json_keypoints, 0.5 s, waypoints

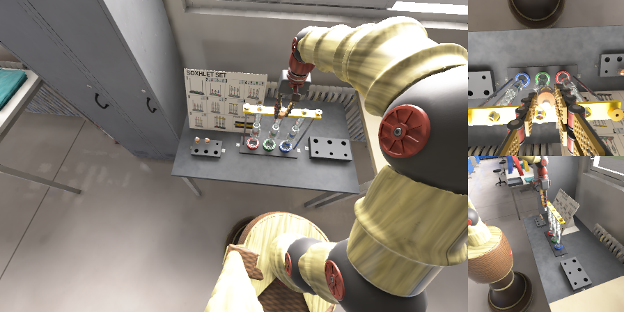R 535 159 1150, 0 1 -100, -19 98 1, 28. Base. Camera 34 211 1736, 40 12 -91, 29 -96 0
{"arm": {"points": [534.4, 158.0, 1269.6, 539.3, 135.5, 1149.3, 530.1, 182.7, 1149.8]}, "base": [0.0, 0.0, 0.000]}

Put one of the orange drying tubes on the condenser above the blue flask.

{"arm": {"points": [608.1, 66.0, 1312.9, 612.6, 44.5, 1192.9, 604.1, 88.1, 1193.0]}, "base": [-0.1, 0.0, 0.000]}
